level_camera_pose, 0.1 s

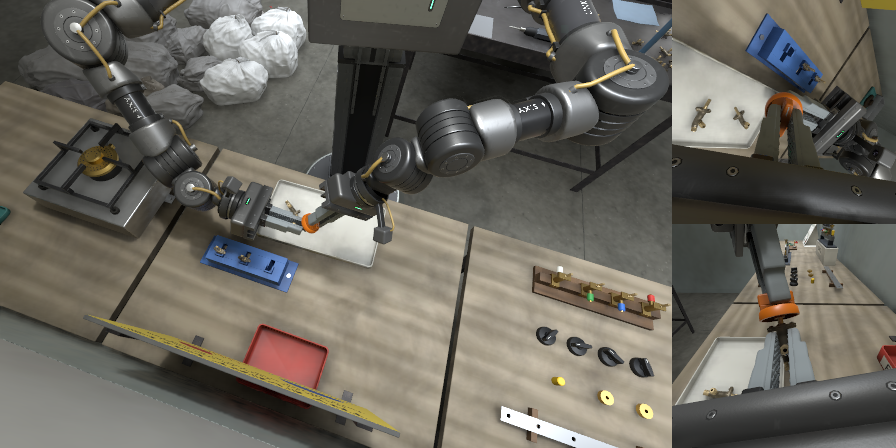R -47 590 276, 95 17 -25, -21 -21 -95, 10. L -6 556 274, -63 77 -8, -76 -64 -11, 10. Base. Camera 1562, 5 90 43, 100 -5 0
R488648319595517475479479405010 L499639318437577492424436489010 B500500500

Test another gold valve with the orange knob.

R488647319595517475479479405000 L499639319435576492425439525000
